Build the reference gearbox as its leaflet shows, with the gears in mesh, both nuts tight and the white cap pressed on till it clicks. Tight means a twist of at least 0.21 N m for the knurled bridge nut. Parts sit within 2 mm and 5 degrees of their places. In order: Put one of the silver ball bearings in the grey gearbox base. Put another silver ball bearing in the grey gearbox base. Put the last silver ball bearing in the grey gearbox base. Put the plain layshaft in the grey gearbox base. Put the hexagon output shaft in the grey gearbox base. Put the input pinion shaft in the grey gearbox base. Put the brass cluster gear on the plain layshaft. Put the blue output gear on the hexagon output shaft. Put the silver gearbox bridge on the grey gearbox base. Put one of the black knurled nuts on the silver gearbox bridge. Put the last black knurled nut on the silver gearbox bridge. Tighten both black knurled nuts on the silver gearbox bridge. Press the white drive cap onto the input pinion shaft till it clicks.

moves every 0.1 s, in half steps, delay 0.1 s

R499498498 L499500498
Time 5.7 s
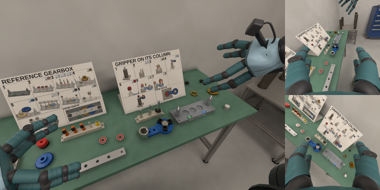C542 R557546334451561563548459577112t519434631i519566631m481566631r481434631e633553258 L456564286569531566564518425112t519566631i519434631m481434631r481566631e425610205

B501497499
B505490497
B510481494
B514472492
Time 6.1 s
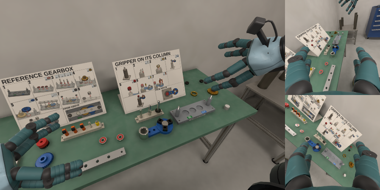C542 R559545336452561563549459577112t519434631i519566631m481566631r481434631e634553259 L457564288569530566563519425112t519566631i519434631m481434631r481566631e426610207

B518463489
B522456487
R504502500 B525450485
B527445484
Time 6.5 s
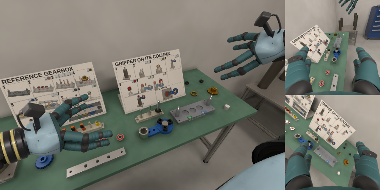C542 R573546351454561565552459575112t519434631i519566631m481566631r481434631e645553270 L471564307571531563560519423112t519566631i519434631m481434631r481566631e435609225

B528442483
L504498499 B529440482
B529440482
B528442482
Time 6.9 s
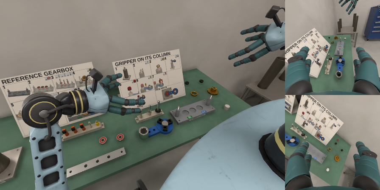C542 R593546370457561567555459573112t519434631i519566631m481566631r481434631e663553287 L489565330574531560557518420112t519566631i519434631m481434631r481566631e450610253

B527445483
B525450485
B522456487
B518463489
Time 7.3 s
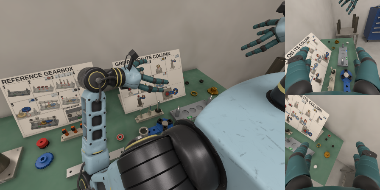C542 R619546391461561569559459570112t519434631i519566631m481566631r481434631e681553302 L512564357577531555552518417112t519566631i519434631m481434631r481566631e467609279

B514472492
B510481494
B505490497
hold
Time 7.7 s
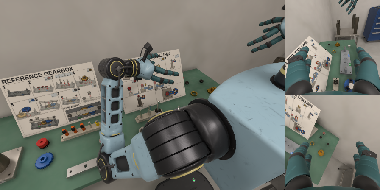C542 R629546399462561570561459568112t519434631i519566631m481566631r481434631e691553310 L522564368579531553550518415112t519566631i519434631m481434631r481566631e477610293

hold
hold
hold
hold
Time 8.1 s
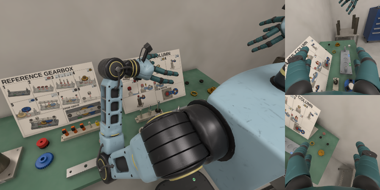C542 R629546398462561570561459568112t519434631i519566631m481566631r481434631e692553311 L521564367579531554550518416112t519566631i519434631m481434631r481566631e477609294

hold
hold
R496500500t500501500i500499500m500499500r500501500
R486516512496502501500t500512500i500488500m500488500r500512500
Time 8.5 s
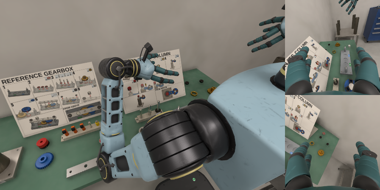C542 R629546399462561570561459568112t519434631i519566631m481566631r481434631e692553311 L522564368579531553550518416112t519566631i519434631m481434631r481566631e477609294

R470534532490506502500
R451558554486508503500t500511500i500489500m500489500r500511500
R436574573484508504500t500510499i500490499m500490499r500510499
R428586583484508504500t500511500i500489500m500489500r500511500
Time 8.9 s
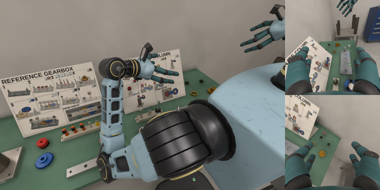C542 R624552405464564568563464568091t519447631i519554632m481554632r481446632e692550316 L522564367579531554550518416112t519566631i519434631m481434631r481566631e477609294

R425590586486508503500t500511500i500489500m500489500r500511500
R422592585486508503500t500511500i500489500m500489500r500511500
R420594586486508503500t500505500i500496500m500496500r500504500
R420594586486510503500t500504500i500496500m500496500r500504500
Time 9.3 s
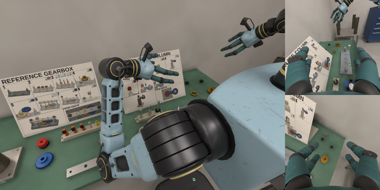C542 R612567419465570563567471569065t519460631i519542631m481542631r481458631e691546337 L522564368579531554550518416112t519566631i519434631m481434631r481566631e477609294

R420592586486510503500t500501500i500499500m500499500r500501500
R420594586486510503500t500507499i500490499m500490499r500510499
R421592588487510505500t500501500i500497500m500497500r500503500
R421594588487510505500t500507499i500490499m500490499r500510499e419556599
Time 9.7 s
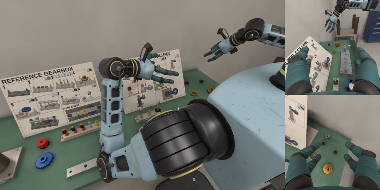C542 R600582434467574558570479568056t519465631i519537631m481537631r481463631e683553359 L522564368579531554550518416112t519566631i519434631m481434631r481566631e477609294

R423596587486508503500t500497500i500502500m500502500r500498500
R424596584486508503500i500502500m500502500r500498500
R425600582486508503500
R429604580486510503500
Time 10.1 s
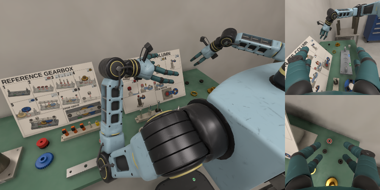C542 R588598449467579553574487566056t519464631i519536631m481536631r481464631e670563375 L522564368579531554550518416112t519566631i519434631m481434631r481566631e477609294

R431608575486510503500
R439612568486510503500
R449610557486508503500
R464598540486508503500
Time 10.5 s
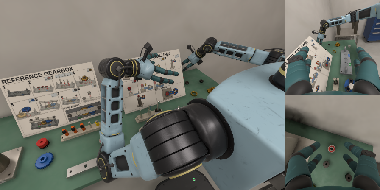C542 R577616461468583547577494563058t519463631i519537631m481537631r481463631e654570384 L522564368579531554550518416112t519566631i519434631m481434631r481566631e477609294

R479580523488508503500
R489552511493508503500
hold
hold
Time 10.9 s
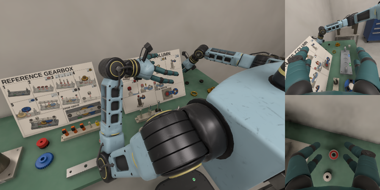C542 R573628465469585542580500560058t519463631i519537631m481537631r481463631e643575387 L522564368579531554550518416112t519566631i519434631m481434631r481566631e477609294

hold
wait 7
R501496497
hold
hold
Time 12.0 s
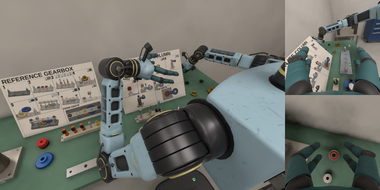C542 R573629466469585542580500559058t519463631i519537631m481537631r481463631e643576387 L522564368579531553550518416112t519566631i519434631m481434631r481566631e477610294

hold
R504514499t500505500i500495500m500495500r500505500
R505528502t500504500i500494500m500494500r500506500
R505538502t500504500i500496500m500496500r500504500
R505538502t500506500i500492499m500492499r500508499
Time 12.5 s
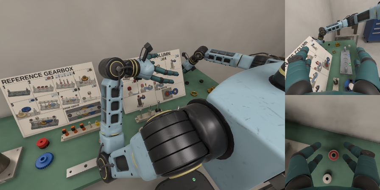C542 R573630466469585542580500559052t519466631i519534631m481534631r481466631e643576386 L522564368579531553550518416112t519566631i519434631m481434631r481566631e477610294

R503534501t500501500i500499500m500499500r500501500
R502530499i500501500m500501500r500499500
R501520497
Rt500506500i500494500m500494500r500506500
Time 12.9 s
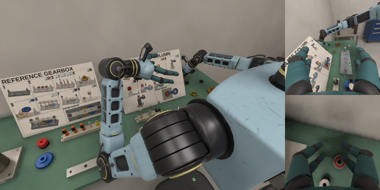C542 R574636466469585542580500559046t519468631i519530631m481530631r481470631e641578386 L522564368579531554550518416112t519566631i519434631m481434631r481566631e477609294

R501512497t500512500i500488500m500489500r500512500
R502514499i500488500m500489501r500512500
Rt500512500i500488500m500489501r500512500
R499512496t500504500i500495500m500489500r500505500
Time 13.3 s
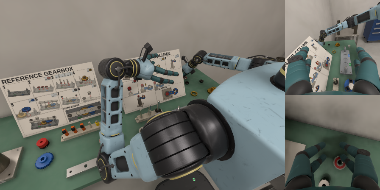C542 R574636467469585543580499559029t519478631i519523631m481528631r481477631e641578386 L522564367579531554550518416112t519566631i519434631m481434631r481566631e477609294

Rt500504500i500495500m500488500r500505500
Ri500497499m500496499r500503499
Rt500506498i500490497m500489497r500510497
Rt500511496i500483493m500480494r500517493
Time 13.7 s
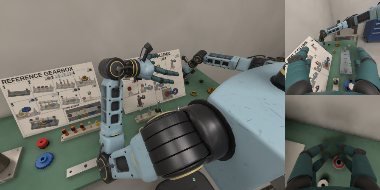C542 R574636467470585544580498559017t519483631i519516631m481525632r481484631e641578386 L522564367579531553550518416112t519566631i519434631m481434631r481566631e477609294

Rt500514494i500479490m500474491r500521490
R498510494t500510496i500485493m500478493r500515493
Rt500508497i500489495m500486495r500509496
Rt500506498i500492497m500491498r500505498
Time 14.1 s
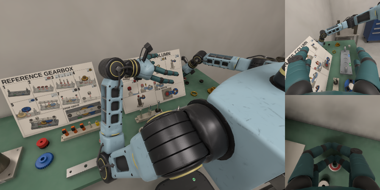C542 R574637467469585543580499559000t519492628i519503626m481511627r481499625e641579386 L522564368579531554550518416112t519566631i519434631m481434631r481566631e477610294

R500498496t500505499i500494498m500494499r500503499
R499486496t500494503i500510504m500504505r500487506
R505476496t500482503i500522504m500519505r500475505
R515472494t500475502i500530503m500529503r500470504
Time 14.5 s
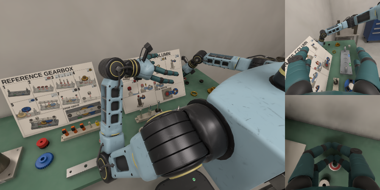C542 R574636466469585542580500559001t519490630i519507629m481512629r481494628e641578386 L522564368579531554550518416112t519566631i519434631m481434631r481566631e477610294

R524476490t500478501m500522501r500475502
R530484488m500512499r500485500
R527492491m500503499
hold
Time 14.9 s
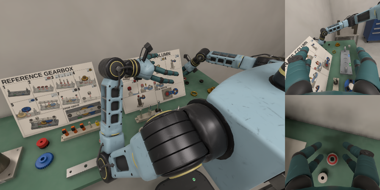C542 R577633465469585543580500559052t519466631i519533631m481535631r481467631e645577385 L522564367579531553550518416112t519566631i519434631m481434631r481566631e477610294

R507498497
hold
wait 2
R499504492
R495510487
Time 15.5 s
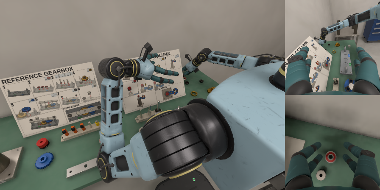C542 R579633465469585542580500559054t519465631i519535631m481535631r481465631e647577385 L522564368579531553550518416112t519566631i519434631m481434631r481566631e477609294

R495516487
R496518491
R500520494
R500520496
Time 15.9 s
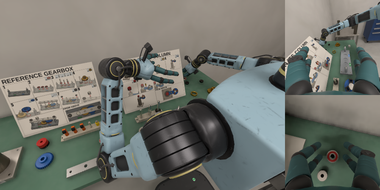C542 R578635463469585542580500559054t519465631i519535631m481535631r481465631e647578384 L522564368579531553550518416112t519566631i519434631m481434631r481566631e477609294

R501516497500498500500
hold
hold
hold
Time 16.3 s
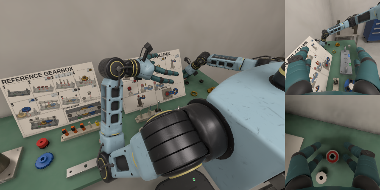C542 R578638463468585542580500560054t519465631i519535631m481535631r481465631e647579384 L522564368579531553550518416112t519566631i519434631m481434631r481566631e477609294

R499498498t500505499i500493499m500493499r500507499
Rt500503500i500497500m500497500r500503500
Rt500506499i500491499m500491499r500509499
Rt500500501i500501501m500500501r500500501
Rt500499500
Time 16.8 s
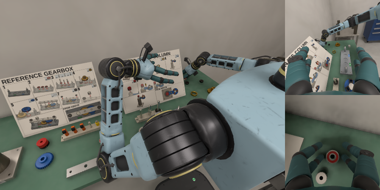C542 R578638463468585542580500560046t519469631i519531630m481531631r481469631e647579384 L522564368579531553550518416112t519566631i519434631m481434631r481566631e477609294

hold
Rm500502500r500498500
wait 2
R501500497t500512500i500488500m500488500r500512500
R501502497
Rt500512500i500487500m500488500r500512500
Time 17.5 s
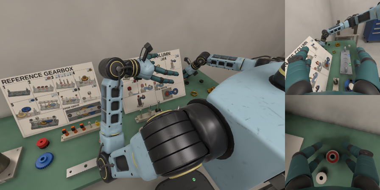C542 R578638463468585542580500560048t519468631i519532631m481532631r481468631e647579384 L522564368579531553550518416112t519566631i519434631m481434631r481566631e477609294

R499498498i500494500m500497500r500503500
Rt500501499i500495498m500493498r500507498
Rt500505497i500489495m500484494r500515494
Rt500510496i500482492m500476491r500523491
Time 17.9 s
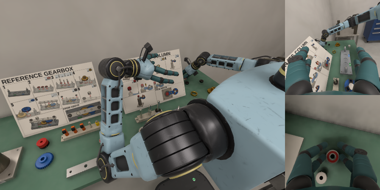C542 R578638463468585542580500560022t519481631i519519631m481525632r481475632e647579384 L522564368579531554550518416112t519566631i519434631m481434631r481566631e477609294

Rt500510496i500484493m500476491r500524491
Ri500490495m500477491r500523491
Rt500502499i500497498
hold
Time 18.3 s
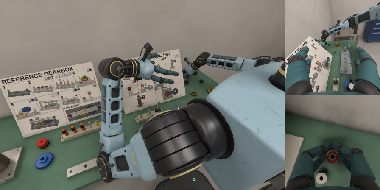C542 R578638463468585542580500560000t519490627i519503624m481523631r481476631e647579384 L522564368579531553550518416112t519566631i519434631m481434631r481566631e477610294

Ri500499500
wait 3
R502476495
R506454487
R512432470
R518426454
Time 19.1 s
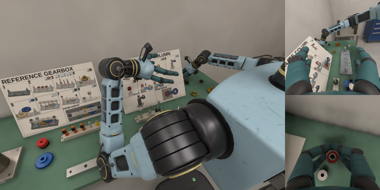C542 R578634462468585542580500560000t519490627i519504625m481523631r481476631e648578384 L522564368579531553550518415112t519566631i519434631m481434631r481566631e477609294

R520434449
R519448456
R512468470
hold
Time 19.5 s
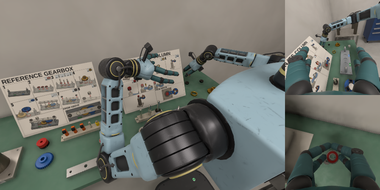C542 R582624455468585543580500560000t519490627i519504625m481523631r481476631e656574382 L522564367579531553550518415112t519566631i519434631m481434631r481566631e477610294

hold
hold
hold
hold
R501498497 B497497500
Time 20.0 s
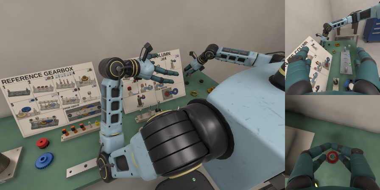C542 R582623454468585542580500560000t519490627i519504625m481523631r481476631e658573381 L522564368579531553550518416112t519566631i519434631m481434631r481566631e477609294

B488490500
B476480500
B466472500
B460468500
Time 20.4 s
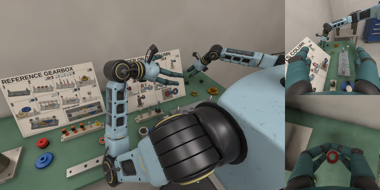C542 R589623450469585542580500560000t519490627i519504625m481523631r481476631e664573378 L529565364579531553550518415112t519566631i519434631m481434631r481566631e483610290

B461469500
B467473500
B477481500
B490492500
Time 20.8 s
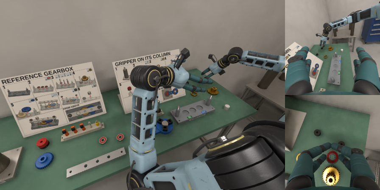C542 R608623439468585542580500560000t519490627i519504625m481523631r481476631e682573368 L549564353578531554550519416112t519566631i519434631m481434631r481566631e502609280

hold
hold
hold
hold
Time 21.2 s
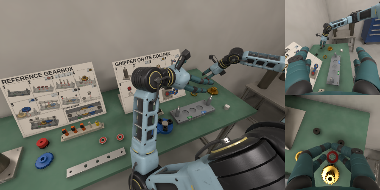C542 R608623440469585542580500560000t519490627i519504625m481523631r481476631e684573366 L548565353579531553550518416112t519566631i519434631m481434631r481566631e504609279

hold
hold
hold
hold
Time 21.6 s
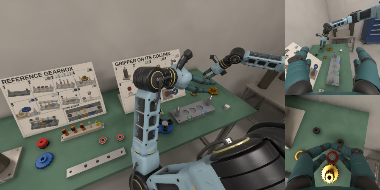C542 R609623439468585542580500560000t519490627i519504625m481523631r481476631e685573366 L549564353579531554550518416112t519566631i519434631m481434631r481566631e504609279

hold
hold
R490488480500494500500
R478480461500488500500
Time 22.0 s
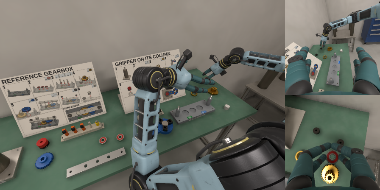C542 R609623439468585542580500560000t519490627i519504625m481523631r481476631e685573366 L549564353579531553550518416112t519566631i519434631m481434631r481566631e504609279

R458480433500482500500
R442488409500480500500
R431498392500480500500
R426504385500480500500
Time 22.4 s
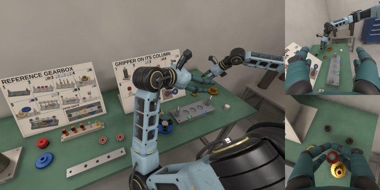C542 R602621428465585539574500567000t519490627i519504625m481523631r481476631e686572366 L549564353579531553550518415112t519566631i519434631m481434631r481566631e504609279

R425508383500480500500
R425512382498480501500
R425514382498480501500
R425516382498480501500
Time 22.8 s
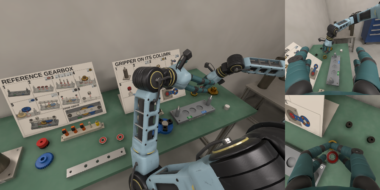C542 R590622410461585535566499575000t519490627i519504625m481523631r481476631e684575366 L549564353579531553550518415112t519566631i519434631m481434631r481566631e504609279

R425518383498480501500
R426520385500480500500
R430526390500478500500
R437530400500480500500
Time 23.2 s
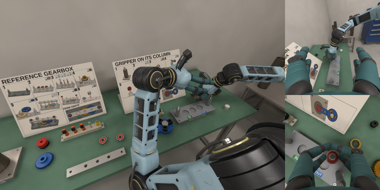C542 R577625391457585531558500582000t519490627i519504625m481523631r481476631e678580367 L549564353579531553550518416112t519566631i519434631m481434631r481566631e504609279

R452534422498482501500
R468534446498484501500
R484524470
hold
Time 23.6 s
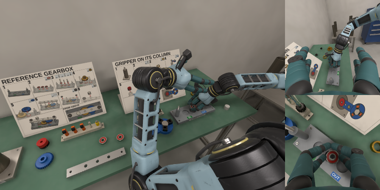C542 R569631379455585526549500587000t519490627i519504625m481523631r481476631e671585368 L549564353579531553550518416112t519566631i519434631m481434631r481566631e504609279

hold
R501500497500498500500
hold
hold
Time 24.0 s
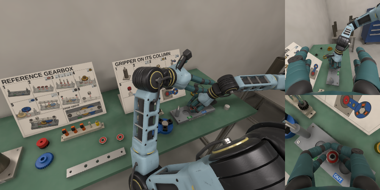C542 R568632378454585525548500588000t519490627i519504625m481523631r481476631e670586367 L549564353579531553550518416112t519566631i519434631m481434631r481566631e504609279

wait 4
R502502499
R504504499
R504504499
hold
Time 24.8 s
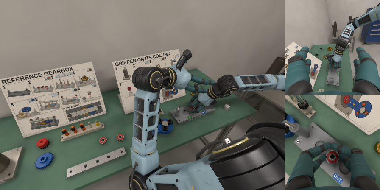C542 R569633378454585525547500588000t519490627i519504625m481523631r481476631e670586367 L549564353579531553550518416112t519566631i519434631m481434631r481566631e504609279

hold
R501500497
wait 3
R502500499t500496501i500504501m500483494r500517494
Rt500487503i500516505m500496498r500505498
Rt500481504i500525506m500506500r500495500
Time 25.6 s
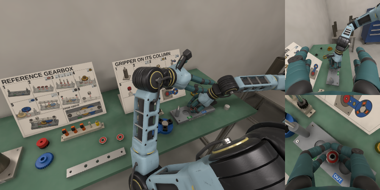C542 R569633378454585525547500588001t519488627i519505625m481523631r481476631e671586367 L549564353579531553550518416112t519566631i519434631m481434631r481566631e504609279

R501496497t500483503i500523505m500507500r500493500
R501492497m500507500r500493500
hold
Rt500499500m500502500r500498500
